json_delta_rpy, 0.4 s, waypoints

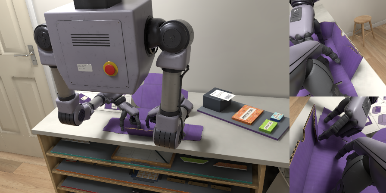R 334 -39 17, 2 0 -100, 35 94 0, 52, tips 15 1 125, 25 92 125, 5 44 75, -11 40 66, -27 37 59. L 294 84 21, -35 -4 -94, -3 100 -4, 51, tips 15 -2 124, 25 -91 125, 5 -44 74, -11 -40 66, -27 -37 60. Base. Camera -794 -418 829, 83 31 -47, 31 -95 -9

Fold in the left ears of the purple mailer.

{"right": {"position": {"x": -3.9, "y": -1.8, "z": -18.3}, "rotation": {"roll": 0.6, "pitch": -0.5, "yaw": 0.4}, "grip": 0.38, "thumb": {"thumb_x": -1.5, "thumb_y": 11.3, "thumb_z": 0.8}, "index": {"index_x": -1.0, "index_y": -4.1, "index_z": 1.0}, "middle": {"middle_x": 0.0, "middle_y": 0.0, "middle_z": 0.1}, "ring": {"ring_x": -0.2, "ring_y": 0.0, "ring_z": 0.1}, "little": {"little_x": -0.5, "little_y": 0.7, "little_z": -0.7}}, "left": {"position": {"x": 25.2, "y": 36.9, "z": 4.4}, "rotation": {"roll": -2.0, "pitch": -7.2, "yaw": 0.6}, "thumb": {"thumb_x": 0.1, "thumb_y": 0.1, "thumb_z": 0.0}, "index": {"index_x": -0.1, "index_y": -1.0, "index_z": -0.2}, "middle": {"middle_x": 0.0, "middle_y": -0.1, "middle_z": 0.0}, "ring": {"ring_x": 0.1, "ring_y": -0.1, "ring_z": 0.0}, "little": {"little_x": 0.0, "little_y": 0.0, "little_z": 0.1}}}
